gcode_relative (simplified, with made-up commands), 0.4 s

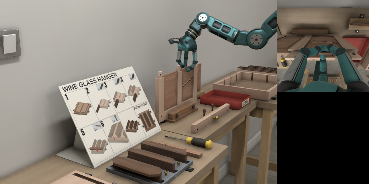R 179 534 211, 4 8 -100, 54 -84 -4, 2, tips 0 -5 152, 6 3 151, -14 8 151. Base. Camera -1587 498 574, 95 14 -26, 15 -99 -1

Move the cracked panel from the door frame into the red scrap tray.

G91 G1 X-0.3 Y-0.2 Z32.4 A0.0 B0.0 C0.0 S15.1
